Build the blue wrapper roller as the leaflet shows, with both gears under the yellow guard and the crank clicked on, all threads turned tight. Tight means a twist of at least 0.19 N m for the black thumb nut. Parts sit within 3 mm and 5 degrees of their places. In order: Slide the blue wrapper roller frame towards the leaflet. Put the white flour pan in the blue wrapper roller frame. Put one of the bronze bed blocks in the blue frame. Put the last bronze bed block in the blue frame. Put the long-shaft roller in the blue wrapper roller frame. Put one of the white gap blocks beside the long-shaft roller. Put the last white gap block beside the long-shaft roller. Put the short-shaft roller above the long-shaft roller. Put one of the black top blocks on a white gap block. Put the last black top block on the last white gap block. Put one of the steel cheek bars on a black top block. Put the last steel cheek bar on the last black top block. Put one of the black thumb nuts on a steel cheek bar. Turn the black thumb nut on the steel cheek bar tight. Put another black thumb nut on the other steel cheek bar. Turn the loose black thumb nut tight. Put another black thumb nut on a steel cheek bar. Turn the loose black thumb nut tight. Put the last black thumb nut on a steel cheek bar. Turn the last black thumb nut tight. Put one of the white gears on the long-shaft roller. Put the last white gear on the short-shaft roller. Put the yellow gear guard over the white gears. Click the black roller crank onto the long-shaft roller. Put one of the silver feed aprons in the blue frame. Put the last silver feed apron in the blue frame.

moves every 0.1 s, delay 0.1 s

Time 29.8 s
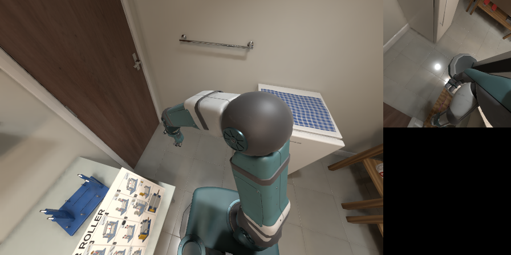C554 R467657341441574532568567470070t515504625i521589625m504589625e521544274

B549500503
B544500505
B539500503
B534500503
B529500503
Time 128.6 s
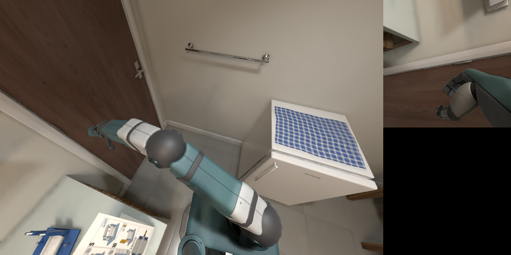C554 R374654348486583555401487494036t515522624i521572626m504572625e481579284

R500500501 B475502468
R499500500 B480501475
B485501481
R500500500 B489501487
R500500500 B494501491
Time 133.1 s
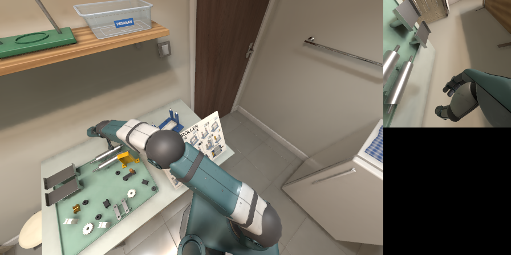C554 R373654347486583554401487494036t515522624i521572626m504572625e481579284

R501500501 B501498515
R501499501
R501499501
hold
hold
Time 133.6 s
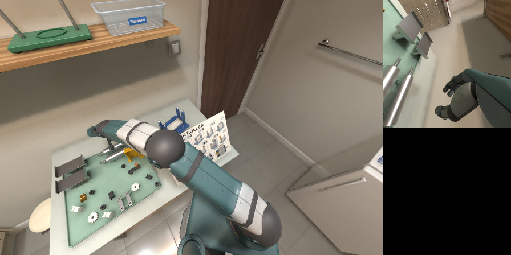C554 R373654347486583554401487494036t515522624i521572626m504572625e481579284

hold
R496505485499498500500 B500500500
R491511469499496500500
R486515456499494499500
R485516451498494499500
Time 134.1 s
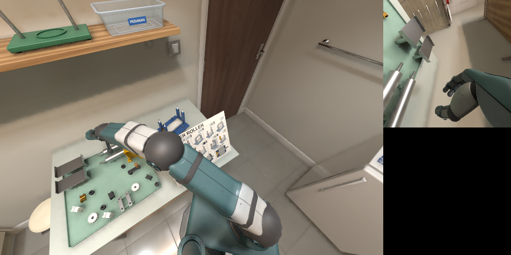C554 R371656341484583553401487491036t515522624i521572626m504572625e480579281

R484518449498493499500
R484518448498493499500
R484518448498493499500
R484518448498493499500
R484518447498493499500
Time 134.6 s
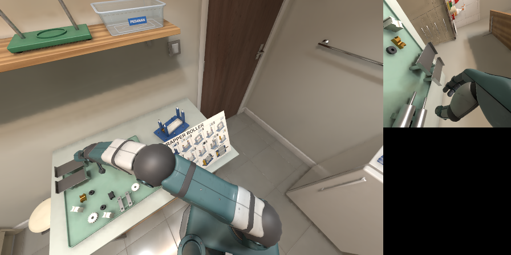C554 R363665315480585549403489480036t515522624i521572626m504572625e475580273

R483518447498493499500
R483518448498493499500
R484517448498493499500
R485518448498494499500
R485519450498494499500
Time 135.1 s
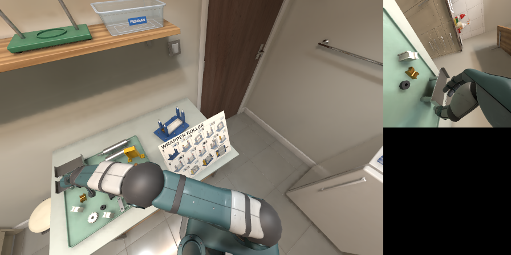C554 R355675289476587543406490468036t515522624i521572626m504572625e469587263

R488525461499495499500
R492531475499497499500
R497533488
R499528495
R500517498
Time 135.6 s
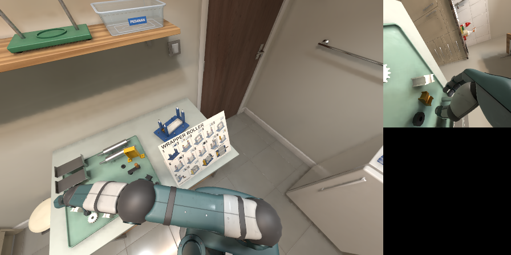C554 R350689272475588540408491462036t515522624i521572626m504572625e464599257

hold
hold
hold
hold
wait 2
R501507500502498502500
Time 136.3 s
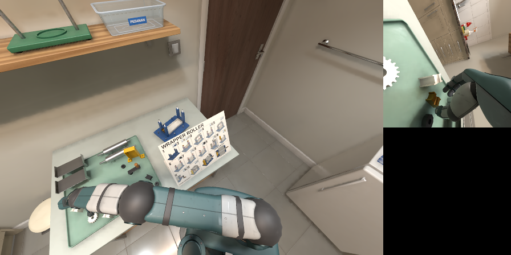C554 R350693272475588539408491462036t515522624i521572626m504572625e463602257

R502514499504497503500
R502517499503497502500
R501515500
R500509500
R500504500
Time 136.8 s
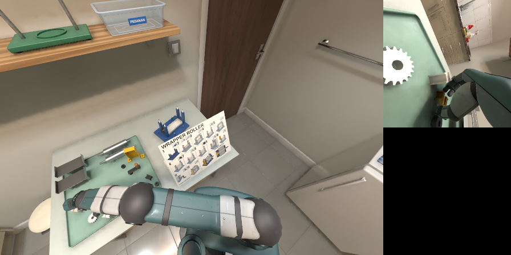C554 R350700272471586542410490459035t515522624i521572626m504572625e462605257

hold
hold
R500500500500500500500t500505500i500494500m500496500
hold
Rt500505500i500494500m500496500
Rt500504500i500499500m500496500
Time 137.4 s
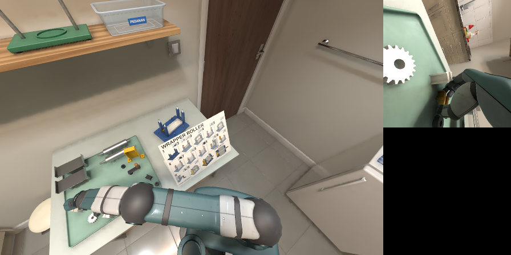C554 R350700272471586542410490459028t515525624i521567626m504569625e462606257

Rt500504500m500496500
Rt500504500m500501500
Rt500504500m500502500
Rt500504500
R500500500t500502500
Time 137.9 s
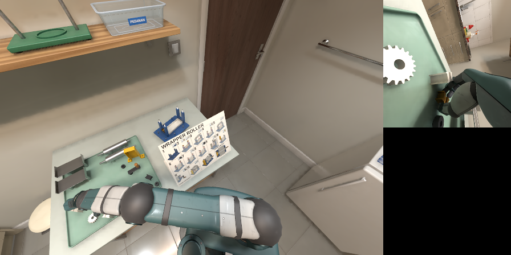C554 R350700271471586542410490459023t515530624i521567626m504569625e462606257

Rt501502499i500496499m500498500
Rt501506498i499494498m500497499
Rt501504499i500496499
hold
hold
Rt500505499i500497500
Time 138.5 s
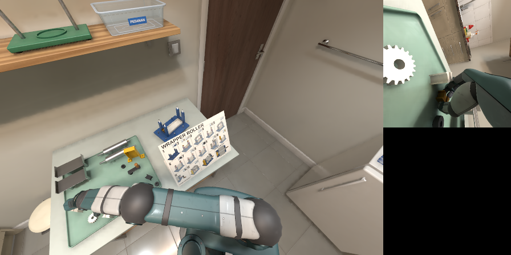C554 R350700272471586542410490459019t515532624i521565625m504567625e462606257

Rt500506498
Ri500496499m500497499
hold
Rt500506499
hold
R501497500
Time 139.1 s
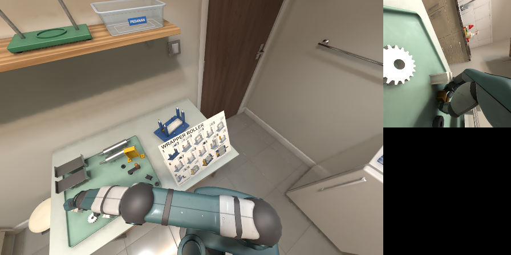C554 R350700271471586542410490459018t515532624i522564625m504567625e462606257

R502485502
R505471505500501500500
R515463513500502500500t500508498i499495499
R526463521500504500500m501497500
R533465526500505500500t500509497i499494498m501496499
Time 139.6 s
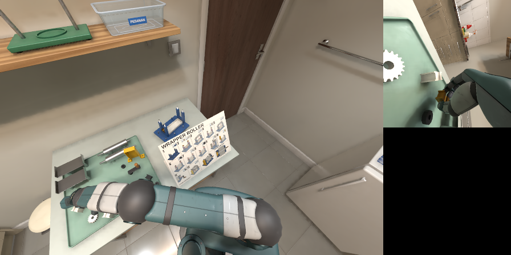C554 R353691274472586542409490460018t515533624i521564625m504567625e465596258

R534466528500505500500
R534467529500505499500m500496499
R535467530500506499500i500494499
R535467530500506499500
R534466530500506499500
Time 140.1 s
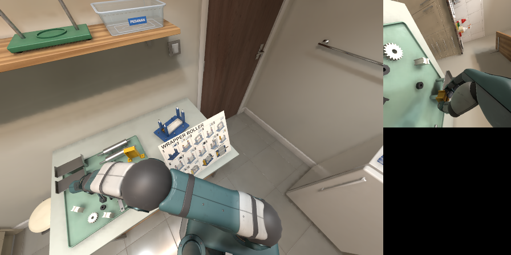C554 R370673288475586545406490468017t515533624i521564625m504566625e476574262

R534467530500506499500
R535467530500506500500
R535467530500507500500
R535466530500507499500
R534467530500507499500
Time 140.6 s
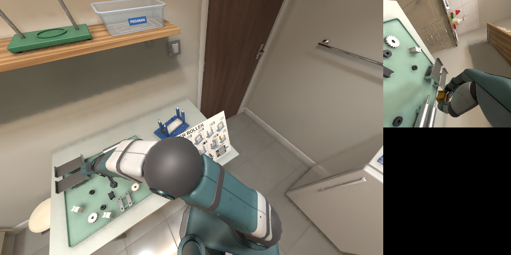C554 R387656302480586547403489478017t515533624i521564625m504566625e491557265

R534467530500507499500
R535467530500507500500
R535466530500508500500
R535466530500508499500
R534467530500507499500
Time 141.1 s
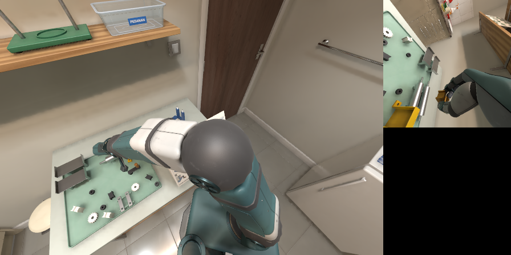C554 R405639316486586549401489491017t515533624i521564625m504566625e507546265

R530472526500507499500
R524477521500506500500
R514487514
R506495506
hold
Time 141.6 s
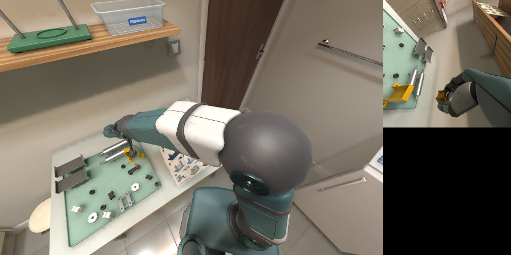C554 R418626327491586550401489501017t515533624i521564625m504566625e518541264

hold
hold
hold
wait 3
B500500496
B500500489
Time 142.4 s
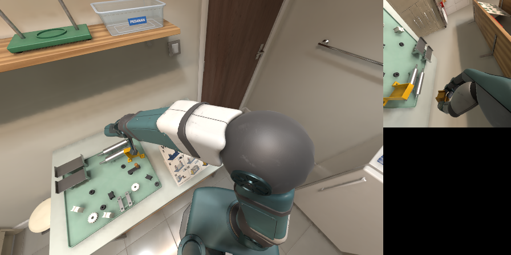C554 R418626328492586550401490501017t515533624i521564625m504566625e519541264

B500500480
B500500472
R501499501 B500500464
B500500457
B500500450
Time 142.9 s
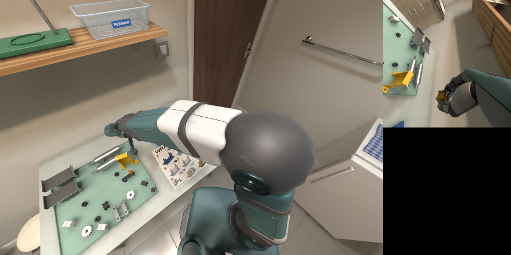C554 R419626328492586550401490501017t515533624i521564625m504566625e518541264

R500500500500500500500 B500500443
R501500501 B500500437
B500500432
B500500427
B500500423
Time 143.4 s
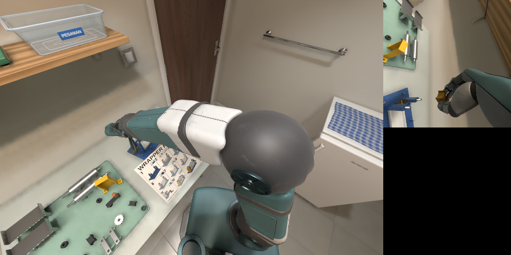C554 R419626329492586550401490501017t515533624i521564625m504566625e518541263

B499500419
B499500416
B500500414
B500500413
B500500413
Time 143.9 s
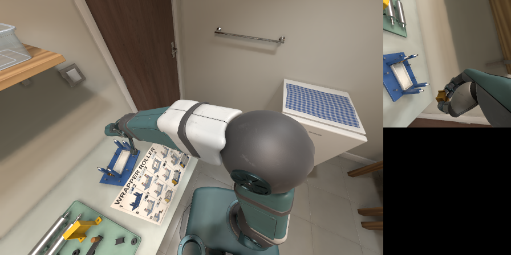C554 R419626329492586550401490501017t515533624i521564625m504566625e518541263

B500500413
B500500414
B500500417
B500500419
B500500423
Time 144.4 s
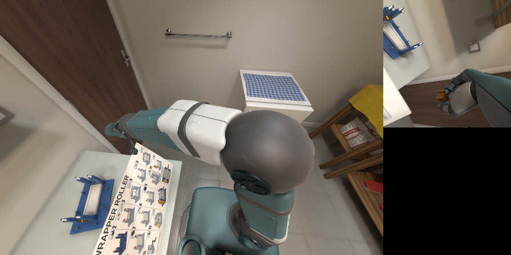C554 R419626328492586550401490501017t515533624i521564625m504566625e518541263

B499500427
B499500432
B500500438
B500500444
B500500451
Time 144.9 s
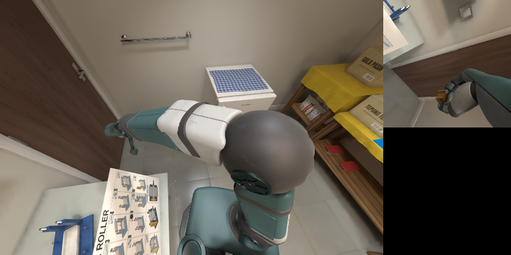C554 R419626328492586550401490501017t515533624i521564625m504566625e518541264

R500499499 B500500458
B500500465
R500500500 B500500473
R500500500 B500500481
B500500490
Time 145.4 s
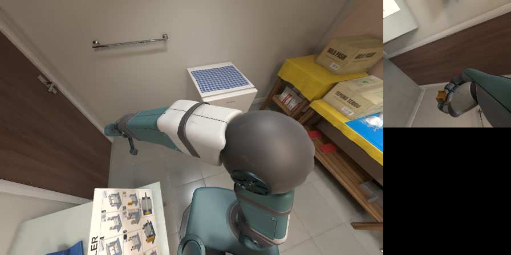C554 R419626328492586550401490501017t515533624i521564625m504566625e518541264

R500499499
B503500504
B508500510
R500500501 B513500517
B518500522
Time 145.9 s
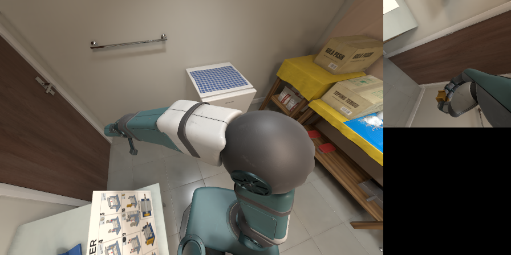C554 R418626328492586550401490501017t515533624i521564625m504566625e519541264

B522500527
B527501533
R500500500 B531501538
B535501542
R500500500 B539501546
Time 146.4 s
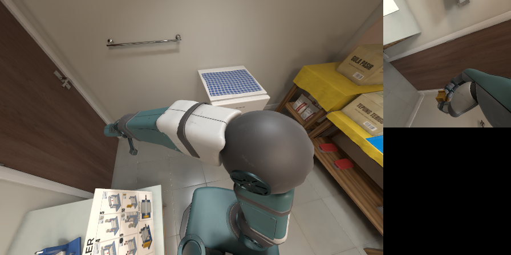C554 R418626328492586550401490501017t515533624i521564625m504566625e518541263

B543502552
B547502556
B551503560
R500500500500500500500 B554503564
Rt499508498i500494498m500495498 B557504568
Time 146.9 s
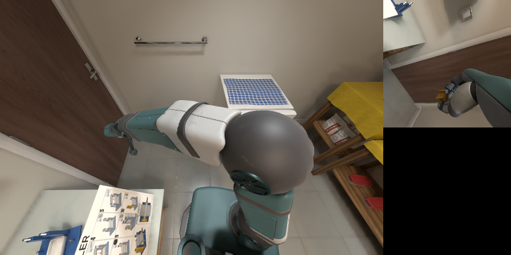C554 R418626328492586550401490501017t515533624i521564625m504566625e518541262

R499500499 B560504571
B563505574
B565505576
B568505579
B570506581
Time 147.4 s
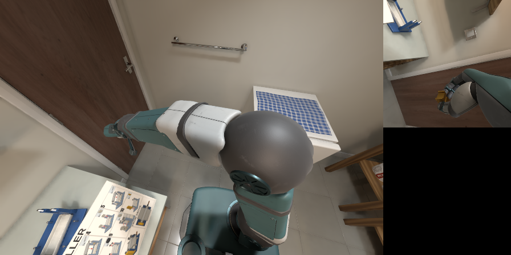C554 R418626328492586550401490501017t514532624i521563625m504566625e518541261

B572506584
Rt501510497i500496499m500497499 B573506584
B574506585
B575506587
B576507588
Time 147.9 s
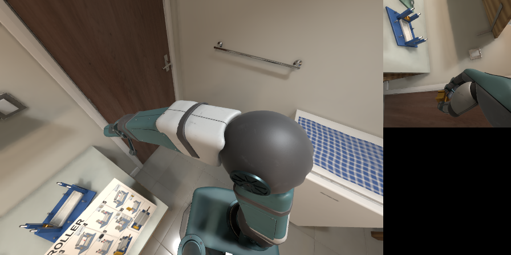C554 R418626328492586550401490501017t515532624i521563625m504566625e518541261

B577507589
B577507588
B576507587
B576507588
B575507586
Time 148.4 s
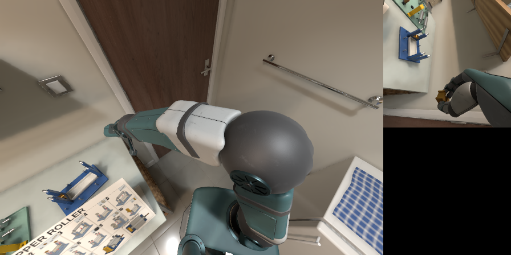C554 R418626328491586550401490501017t515532624i522563625m504566625e518541261

B575506585
B573506584
B571506583
B570506582
B567506578
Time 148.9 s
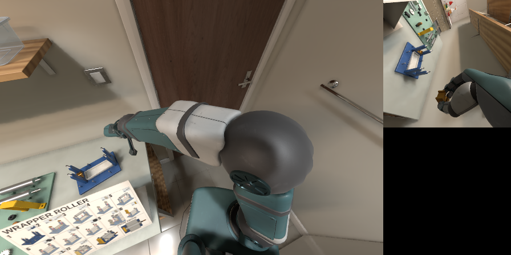C554 R418626328492586550401490501017t515532624i522563625m504566625e518541261

B565506575
B562505571
B560505566
B557504562
B554504558
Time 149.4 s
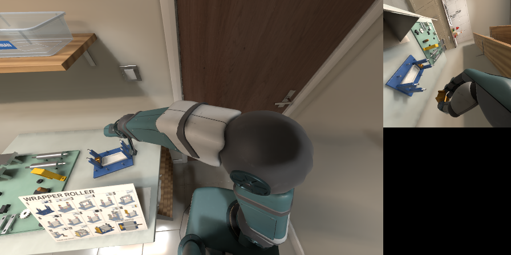C554 R418626328492586550401490501017t515532624i522563625m504566625e518541261

R500499500 B549503554
B546503550
B542502545
R501500500 B539502540
B534502535
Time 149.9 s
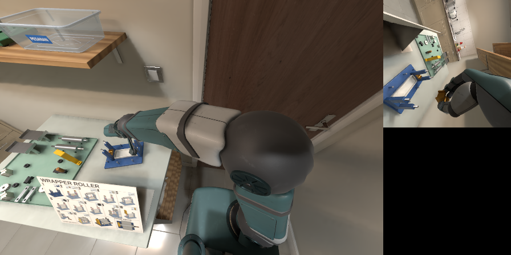C554 R418626328492586550401490501017t515532624i522563625m504566625e518541262

B530501531
B526501524
R500499500 B522501520
B517501516
R501500500 B512500511
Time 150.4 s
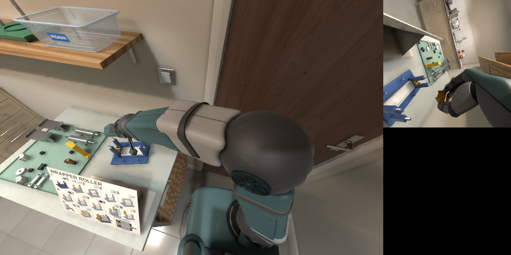C554 R418626328492586550401490501017t515532624i522563625m504566625e518541263

B508500507
hold
B500500493
R500499499 B499500476
B500500462
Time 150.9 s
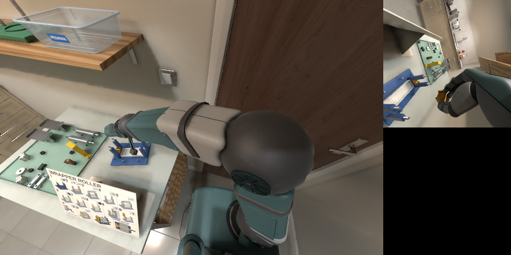C554 R419626328492586550401490501017t515532624i522563625m504566625e518541264

R501499502 B500500460
B500500470
hold
R499500498
hold
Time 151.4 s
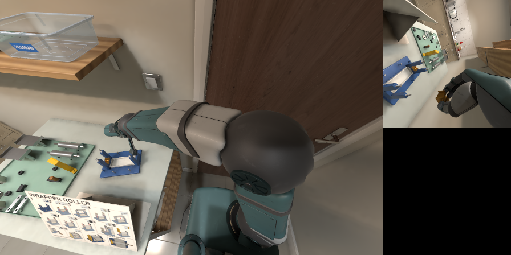C554 R418626328492586550401490501017t515532624i522563625m504566625e519541264

hold
R501499500
hold
hold
hold
R498513498
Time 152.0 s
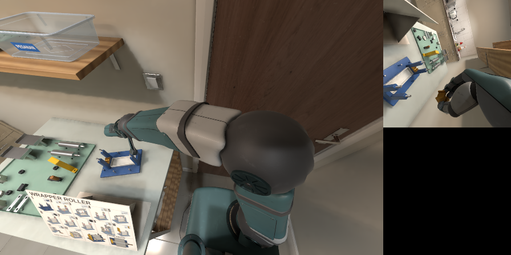C554 R418626328492586550401490501017t515532624i522563625m504566625e519541264

R495527497500499500500
R492538496501498500500
R491543495501498500500
R492546494501498500500
R492547494500498499500
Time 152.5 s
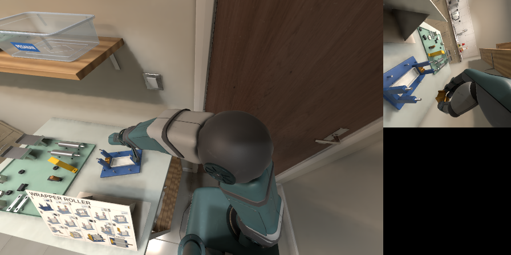C554 R415643326491586550401490499017t515532624i522563625m504566625e511545268

R493544494500498499500
R494540495501498500500
R497534497
R499526499
R500514499
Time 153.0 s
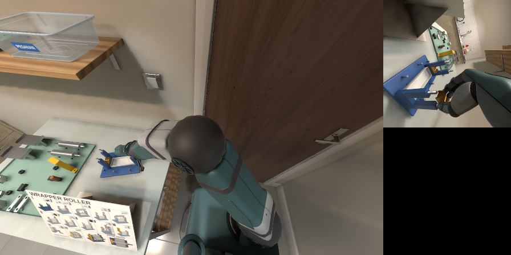C554 R412664325490586551401491495017t515532624i522563625m504566625e499554273

R500505499
hold
hold
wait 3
R500502502
R499505504
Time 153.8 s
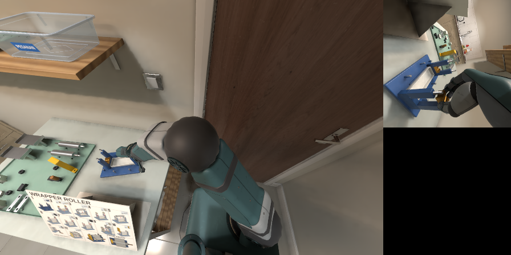C554 R412666324490586551401491495017t515532624i522563625m504566625e497556274

R499505503
R500504501
R500503500
R500503500
hold
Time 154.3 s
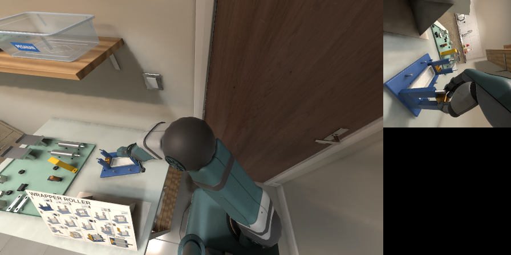C554 R412669325490585551401491496017t515532624i522563625m504566625e496557275

R501500500
hold
hold
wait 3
R499504500
R499509501501500501500
